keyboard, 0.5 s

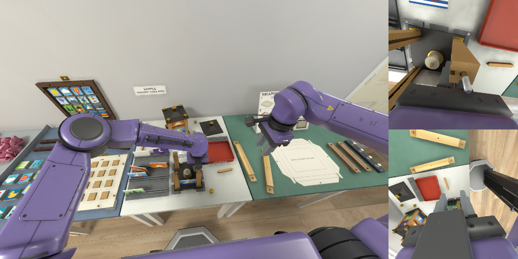R 251 398 271, 0 100 0, 13 0 -99, 34. L 14 620 300, 0 100 0, 99 0 10, 14. Base. Camera 700, 0 74 67, 100 0 0

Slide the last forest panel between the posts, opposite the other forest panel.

L> a28 r60 s12 q9 z3
